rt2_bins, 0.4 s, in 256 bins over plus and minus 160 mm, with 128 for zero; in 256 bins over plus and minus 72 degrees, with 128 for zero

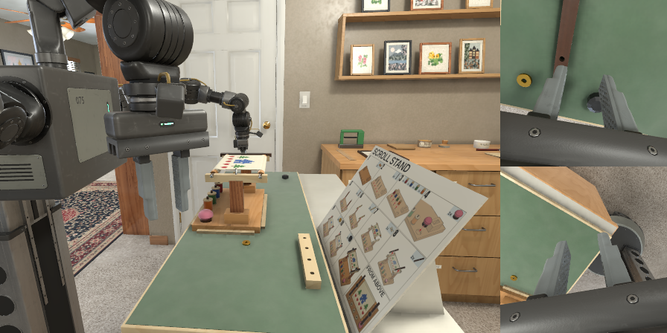R 400 -400 265, 0 0 -100, -81 -59 0, 31. L 534 559 93, 4 -1 -100, -8 -100 1, 36. Base. Camera 490 -741 399, 5 97 -24, 100 -6 -1

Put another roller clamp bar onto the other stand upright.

0 128 128 128 128 128 128 183 129 146 118 128 131 128 171 128 128 128
